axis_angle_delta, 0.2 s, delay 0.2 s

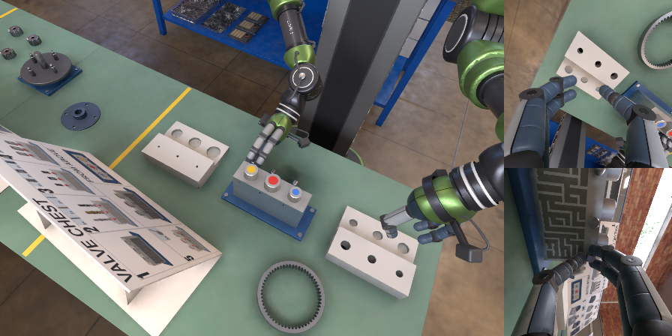R 494 -51 928, 100 2 7, -7 18 98, 2, tips 0 -10 145, 12 9 147, -12 8 147. L 527 266 1002, -1 3 -100, 51 -86 -3, 33, tips 0 25 146, 12 -24 147, -12 -24 147. Base. Camera 832 112 1490, -48 -24 -84, -50 87 4

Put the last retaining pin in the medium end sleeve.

right position: 0.2 0.0 0.1; rotation: 0.40 0.81 -0.42 0.1; gripper: 0.0; thumb: 0.0 0.1 -0.1; index: 0.0 -0.1 -0.1; middle: 0.0 0.0 -0.1
left position: 0.0 0.0 0.0; thumb: 0.0 0.1 0.0; index: 0.0 0.0 0.0; middle: 0.0 0.0 0.0
base: 0.0 0.0 0.0
